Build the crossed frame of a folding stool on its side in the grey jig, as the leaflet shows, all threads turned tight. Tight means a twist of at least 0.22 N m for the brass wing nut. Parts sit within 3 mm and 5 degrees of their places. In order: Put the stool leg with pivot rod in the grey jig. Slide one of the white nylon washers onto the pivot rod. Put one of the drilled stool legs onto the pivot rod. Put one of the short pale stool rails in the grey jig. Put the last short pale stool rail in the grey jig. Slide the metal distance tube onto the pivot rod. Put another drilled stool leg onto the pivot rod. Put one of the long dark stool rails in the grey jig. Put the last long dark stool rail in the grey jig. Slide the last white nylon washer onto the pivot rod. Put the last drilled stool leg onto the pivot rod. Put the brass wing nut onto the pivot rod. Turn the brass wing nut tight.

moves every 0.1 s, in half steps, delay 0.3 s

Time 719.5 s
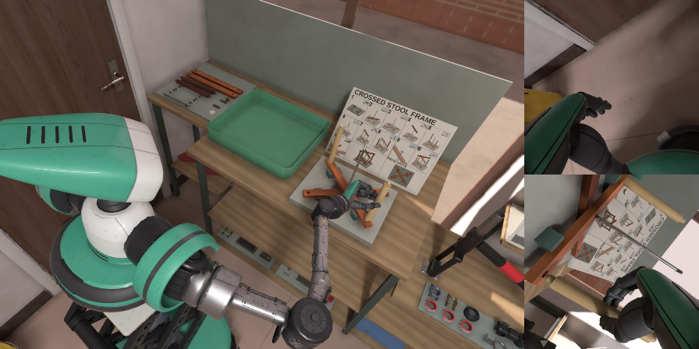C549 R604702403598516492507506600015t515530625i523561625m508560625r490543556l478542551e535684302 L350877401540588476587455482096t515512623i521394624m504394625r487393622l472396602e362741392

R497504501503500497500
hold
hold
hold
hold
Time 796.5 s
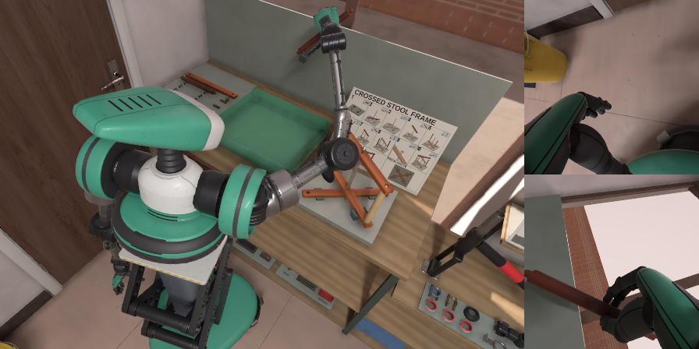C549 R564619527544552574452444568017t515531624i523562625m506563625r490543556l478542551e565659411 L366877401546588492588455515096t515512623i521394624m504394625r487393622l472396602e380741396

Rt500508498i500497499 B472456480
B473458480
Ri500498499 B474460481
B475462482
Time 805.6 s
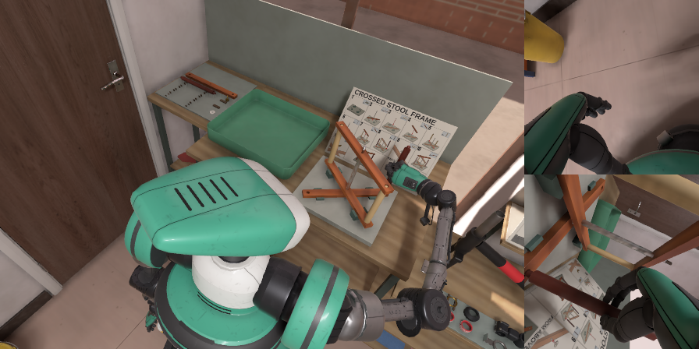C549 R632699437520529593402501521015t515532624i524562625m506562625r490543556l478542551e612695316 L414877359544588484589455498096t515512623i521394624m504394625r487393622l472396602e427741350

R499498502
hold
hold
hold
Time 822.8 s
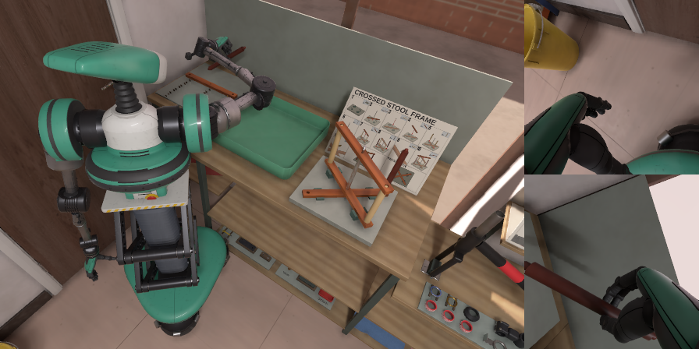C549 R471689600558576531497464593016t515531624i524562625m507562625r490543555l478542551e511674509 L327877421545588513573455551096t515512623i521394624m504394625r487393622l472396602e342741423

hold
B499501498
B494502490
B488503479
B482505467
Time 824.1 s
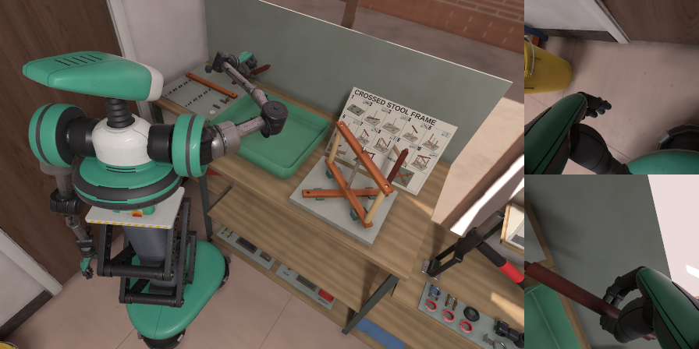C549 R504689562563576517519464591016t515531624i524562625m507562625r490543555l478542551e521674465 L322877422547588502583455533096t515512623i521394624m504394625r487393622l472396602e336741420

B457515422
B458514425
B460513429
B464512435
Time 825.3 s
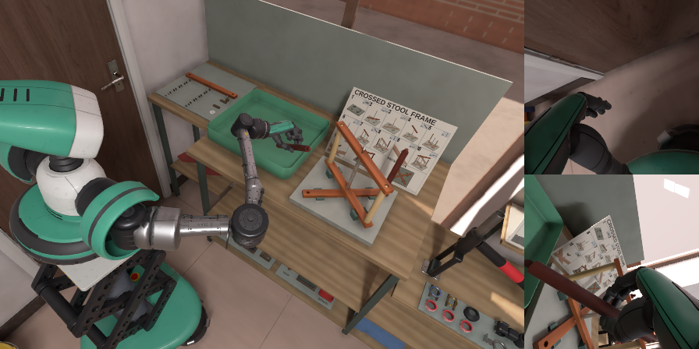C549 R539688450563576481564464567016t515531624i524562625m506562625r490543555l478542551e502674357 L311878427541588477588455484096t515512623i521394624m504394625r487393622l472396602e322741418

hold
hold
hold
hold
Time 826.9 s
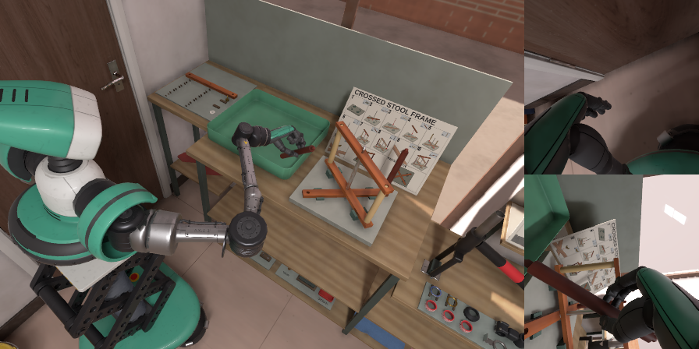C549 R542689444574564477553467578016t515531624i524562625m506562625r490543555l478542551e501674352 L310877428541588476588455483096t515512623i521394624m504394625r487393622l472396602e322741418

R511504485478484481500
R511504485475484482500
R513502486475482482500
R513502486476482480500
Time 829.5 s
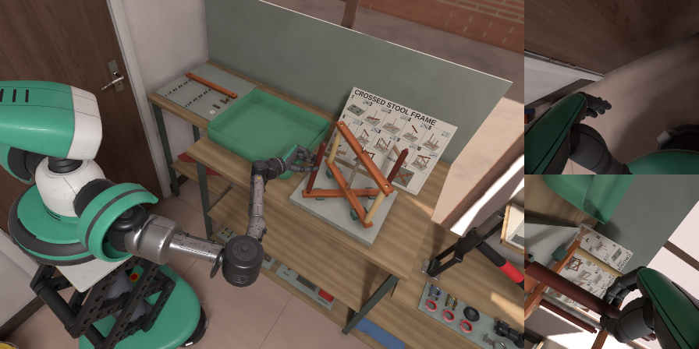C549 R557698437599514492508503600016t515531624i524562625m507562625r490543555l478542551e499675335 L310877428541588476588455483096t515512623i521394624m504394625r487393622l472396602e321741418

R500504500
R500504500
R500506500
R500506500
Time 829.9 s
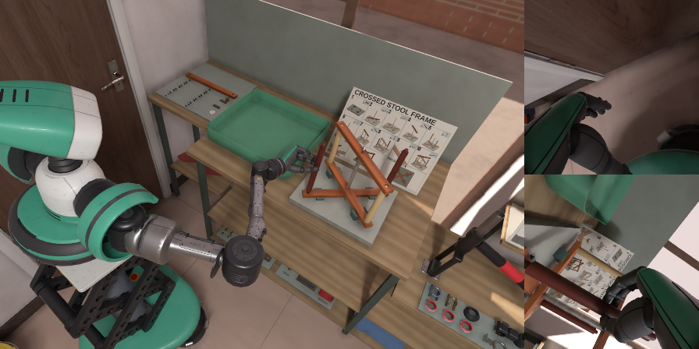C549 R557699438599514492508503600016t515531624i524562625m507562625r490543555l478542551e499676335 L310877428541588476588455483096t515512623i521394624m504394625r487393622l472396602e321741418

R500506500498500499500
R498506499
R498508499
R500510500
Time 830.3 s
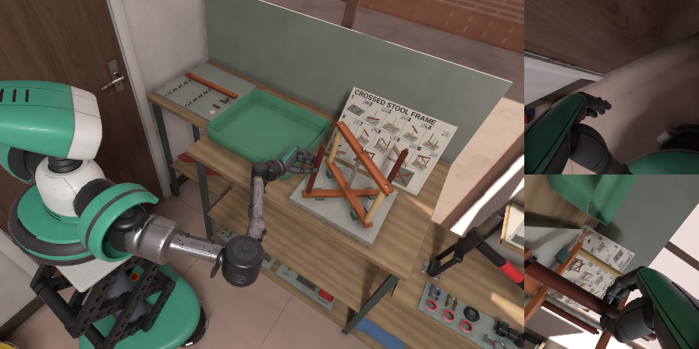C549 R557701438599514492508503600016t515531624i524562625m507562625r490543555l478542551e499676335 L310877428541588476588455483096t515512623i521394624m504394625r487393622l472396602e321741418

hold
R500502500
hold
hold
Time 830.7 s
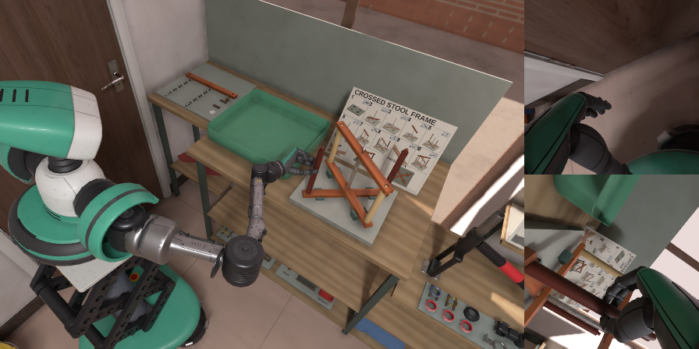C549 R557702437599513492508504600016t515531624i524562625m507562625r490543555l478542551e499677335 L310877428541588476588455483096t515512623i521394624m504394625r487393622l472396602e321741418

Rt502514496i498493498m499493497
Rt499500500i500499500m500499500
Rt500499500i500501500m500501500
Rt500499500i501502500m500502500
Rt500499500i500502500m500502500
Rt500498500i500503500m500503500
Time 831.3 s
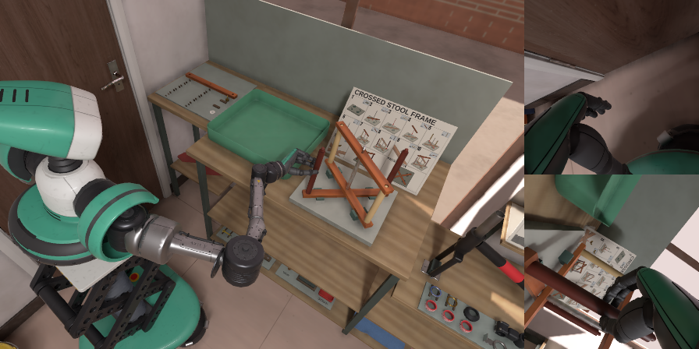C549 R557703437599513492508504600018t515529625i524562625m506562625r490543555l478542551e499677335 L310877428541588476588455483096t515512623i521394624m504394625r487393622l472396602e321741418

Rt500492500i500508500m500508500r500498504l500499503
Rt500493500
Ri499505500r500498507l501498506
Rt500499500i499502500r500500504l500499504
Rr500500504l500500503
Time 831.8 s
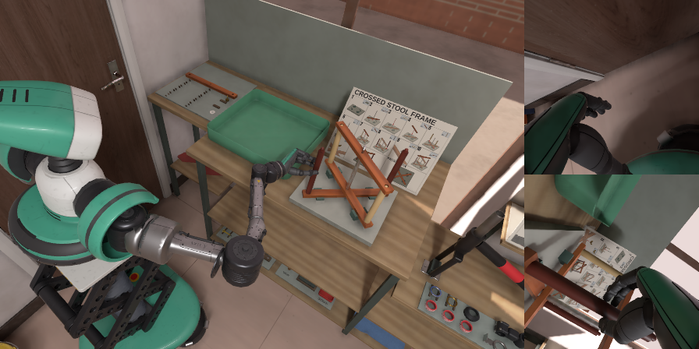C549 R557703437599513492508504600026t515526625i524567625m507567626r490543556l478542551e499677335 L310877428541588476588455483096t515512623i521394624m504394625r487393622l472396602e321741418

Rr500500502l500500502
R487500500r500500502
R465500503r500500502
R445496505l501500501
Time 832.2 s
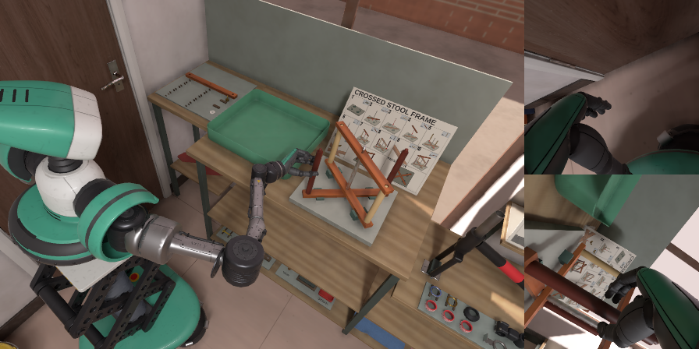C549 R557703437599513492508504600036t515521625i524572625m506572626r490541562l478540556e499677335 L310877428541588476588455483096t515512623i521394624m504394625r487393622l472396602e321741418

R430490507r500499501
R426486520505496509500r500499501
R427484541516488523500l500499501
R434484555523482535500
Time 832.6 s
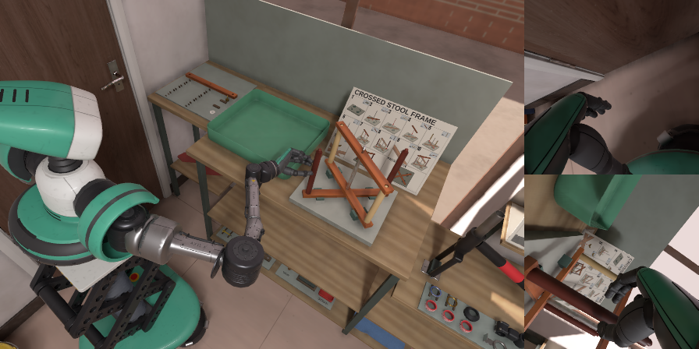C549 R551702438599513492508504600036t515521625i524572625m506572626r490541565l478540558e499677335 L310877428541588476588455483096t515512623i521394624m504394625r487393622l472396602e321741418

R443486564526480543500e505488518
R450490567529478547500
R455492567530478548500
R455494567530476548500
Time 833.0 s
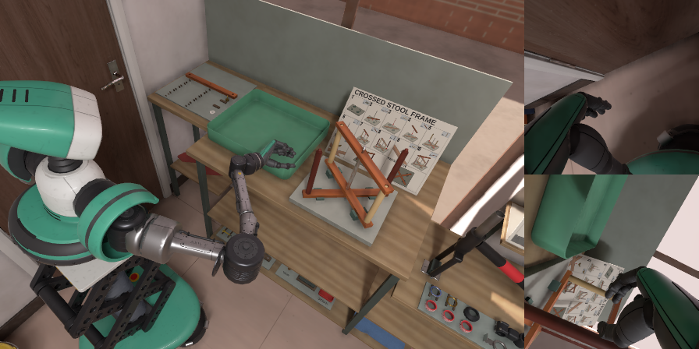C549 R537700444597524499502497600036t515521625i524572625m506572626r490540566l479539559e499677337 L310877428541588476588455483096t515512623i521394624m504394625r487393622l472396602e321741418

R457492568531476546500
R458492564530478545500
R460494561528478544500
R464496556526480539500
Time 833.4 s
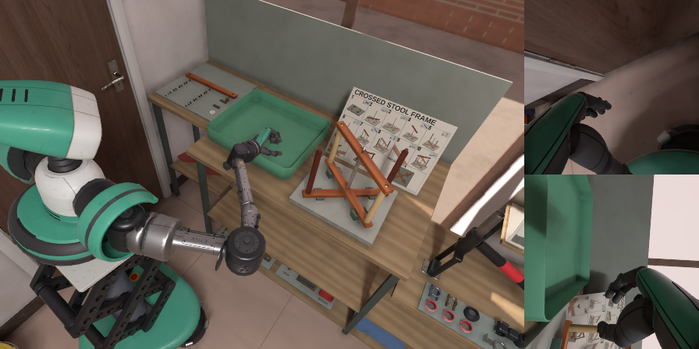C549 R524699461579556524490472596036t515521625i524572625m506572626r490540566l478539560e500676342 L310877428541588476588455483096t515512623i521394624m504394625r487393622l472396602e322741418

R471496548522484533500e501506521
R475498539517486526500
R482496529513490519500
R487500518509494513500
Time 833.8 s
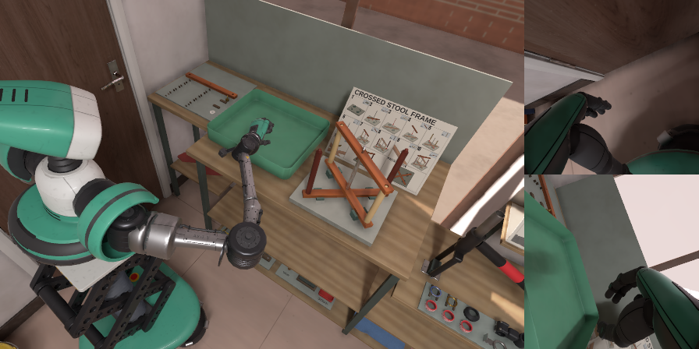C549 R515699475553571547489450586036t515521625i524572625m506572626r490540566l478539560e501678347 L310877428541588476588455483096t515512623i521394624m504394625r487393622l472396602e322741418

hold
R499498502502498501500
R500498500
hold
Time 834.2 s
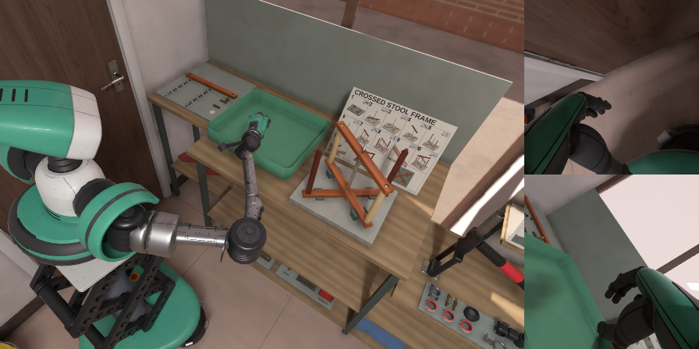C549 R510699482537573558491441580036t515521625i524572625m506572626r490540566l478539560e501679350 L310877428541588476588455483096t515512623i521394624m504394625r487393622l472396602e322741418

Rt500499500i500502501
Rt500492501i499510502m499491495
Rt500480501i496522501m499475477
Rt500473500i495527499m499474462
Rt500474498i494523497m502483461
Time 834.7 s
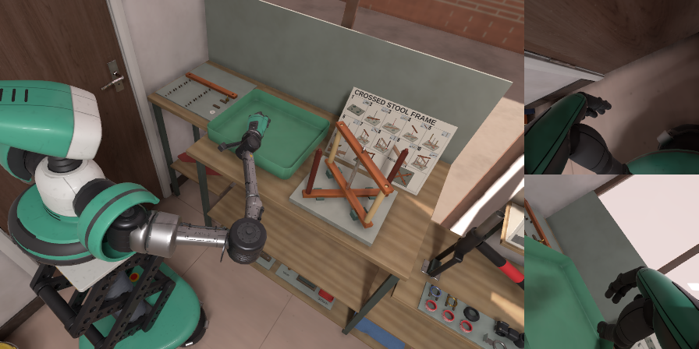C549 R509699482537572559491440580037t515521625i524574626m506572625r490540566l478539560e501679350 L310877428541588476588455483096t515512623i521394624m504394625r487393622l472396602e322741418

Ri495513497m501494475
Rm500498489
Rm500499494
Rm500500495
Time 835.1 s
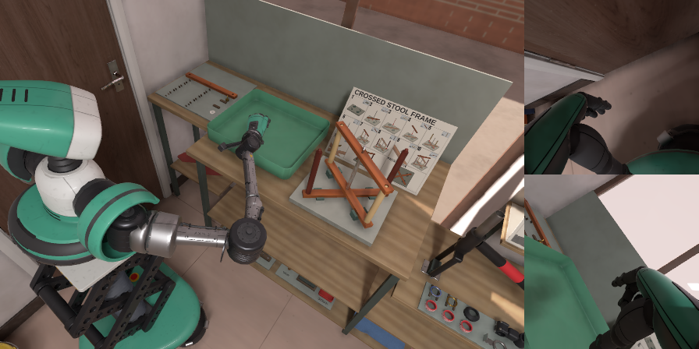C549 R509699482537572559491440580063t515495625i519601626m506545589r490540566l478539560e501679350 L310877428541588476588455483096t515512623i521394624m504394625r487393622l472396602e322741418

B502501504
B507504515
B515508531
B522513546
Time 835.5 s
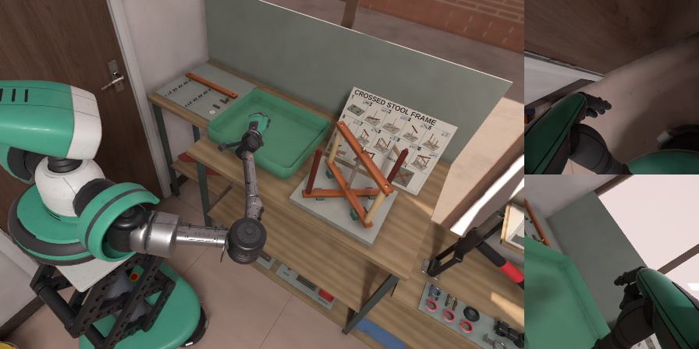C549 R509699482537572559491440580072t515488623i516606624m506543575r490540566l478539560e501679350 L310877428541588476588455483096t515512623i521394624m504394625r487393622l472396602e322741418

B527516558
B531519565
B532520569
B531519568
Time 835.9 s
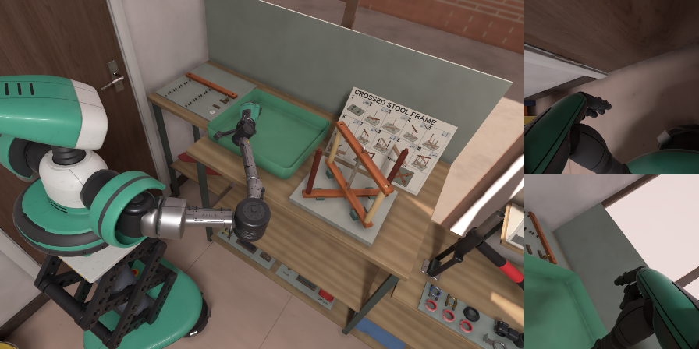C549 R499698503530572562482440578072t515488623i516606624m506543574r490540566l478539560e503679367 L306877429543588481589455492096t515512623i521394624m504394625r487393622l472396602e320741420

B529517563
B525515554
B519511541
B512506524
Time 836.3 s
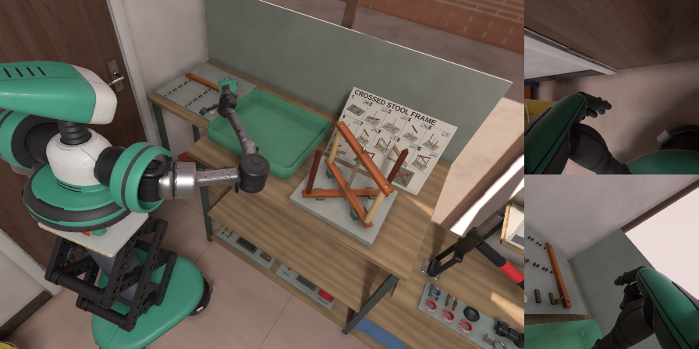C549 R475699537519573566469440574072t515488623i516606624m506543574r490540566l478539560e504679408 L299877429546588488589455508096t515512623i521394624m504394625r487393622l472396602e313741424

hold
hold
hold
hold
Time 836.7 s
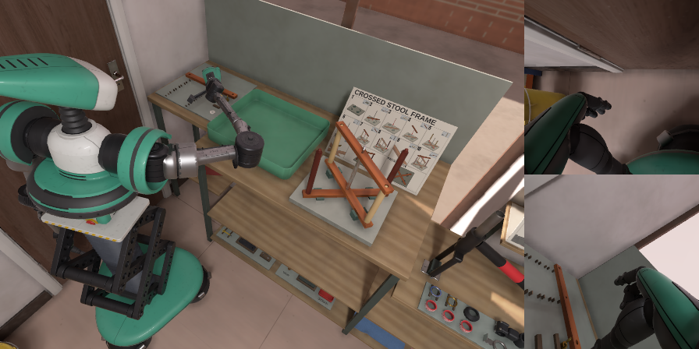C549 R455699559511573568460441570072t515488623i516606624m506543574r490540566l478539560e500679433 L294878429547588494587455519096t515512623i521394624m504394625r487393622l472396602e309741425

hold
hold
hold
hold
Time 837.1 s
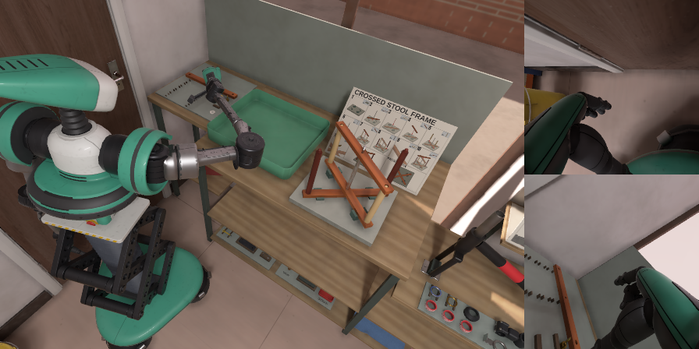C549 R456698558510572568460440569072t515488623i516606624m506543574r490540566l478539560e500679433 L294877429547588494587455519096t515512623i521394624m504394625r487393622l472396602e309741425

hold
hold
R500508503493502504500t500504501i499490502
R500518503484504506500t500509501i499485502
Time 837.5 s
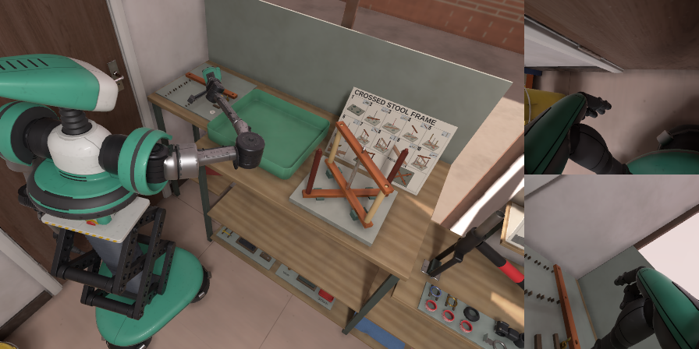C549 R456699558510572568460440569072t515488623i516606624m506543574r490540566l478539560e500679433 L295877429547588494587455519096t515512623i521394624m504394625r487393622l472396602e309741425

R500524503478506508500t500512501i500484498
R501528504474508510500t500512500i500488493
R501534504468510512500t500511494i500489485
R501538507467510513500t500512487i501489485
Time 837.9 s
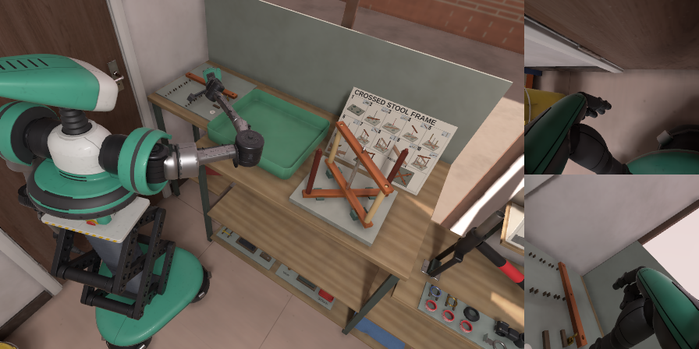C549 R456701558509578562463445575059t515494624i515594626m506543574r490540566l478539560e500678435 L295877429547588494587455519096t515512623i521394624m504394625r487393622l472396602e309741425

R502544509464512516500t501512483i502490489
R502544509461512516500t501509487i501497496
R501546507461512516500i500497499
R501544507461512516500t500503498i500498500
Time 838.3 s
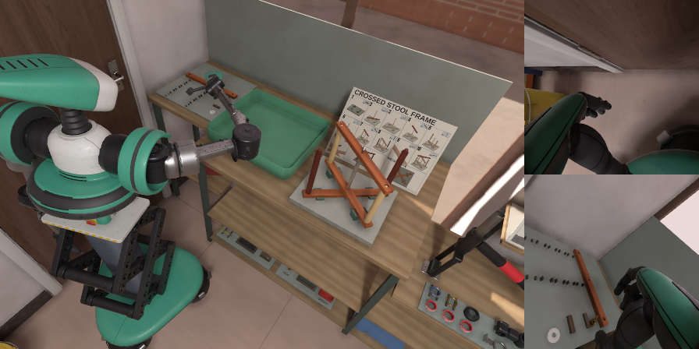C549 R456709558506589545472458586038t515508619i515579612m506543574r490540566l478539560e498676440 L295877429547588494587455519096t515512623i521394624m504394625r487393622l472396602e309741425

R501546507465510515500t500504499i500499500
R501546507471508512500t500505499i500497499m500500499r500500499l501500499e473502537
R503548503478506508500t500502500i500499500m500501500r500501500l501500500
R503546503486506505500t500501500i500498500r500501500
